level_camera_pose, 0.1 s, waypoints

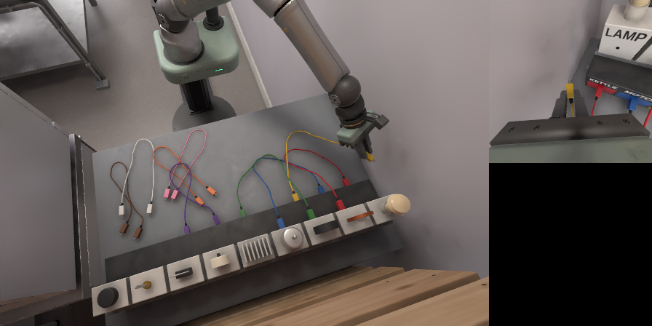R 363 683 304, 51 75 -42, -71 8 -70, 13. Camera 804, 0 93 37, 100 0 0
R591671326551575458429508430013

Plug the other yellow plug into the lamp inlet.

R588670320545575452420511441000
